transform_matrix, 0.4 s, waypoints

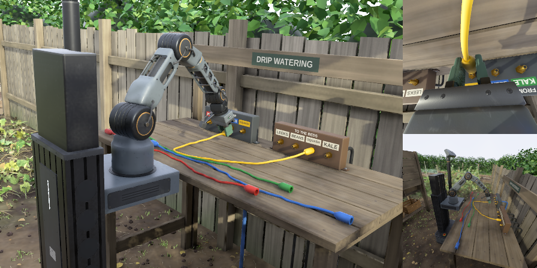R 610 109 61, 42 1 -91, -1 100 1, 24. Base. Camera -594 -1067 484, 65 72 -25, 75 -66 4
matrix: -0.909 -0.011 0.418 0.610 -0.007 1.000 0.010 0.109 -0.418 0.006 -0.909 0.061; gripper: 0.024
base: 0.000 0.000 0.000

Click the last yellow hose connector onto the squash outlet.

matrix: -0.908 -0.005 0.418 0.615 -0.004 1.000 0.003 0.107 -0.418 0.002 -0.908 0.051; gripper: 0.001
